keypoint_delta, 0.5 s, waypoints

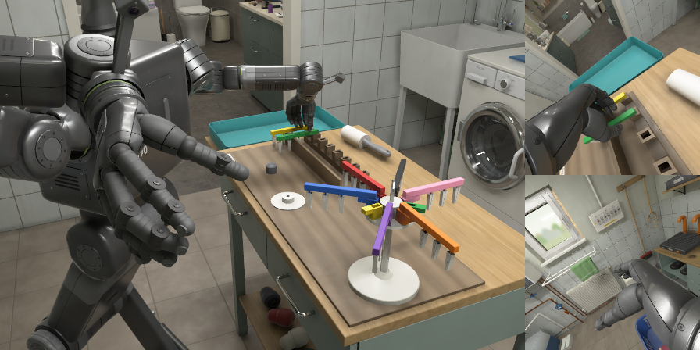R -50 217 368, 84 42 -34, -34 -8 -94, 96, tips 15 -12 123, 21 106 124, 4 106 125, -13 107 122, -28 104 102. L 128 629 1516, 9 100 3, 30 0 -95, 28, tips 15 -25 125, 21 -68 125, 4 -68 126, -13 -69 122, -28 -70 109. Base. Camera 724, -1 47 88, 100 3 0

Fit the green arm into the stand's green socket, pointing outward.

R500500500499500500499500500 L500522499496500514505500486t500492500i500508500m500509500r500510500l500509500
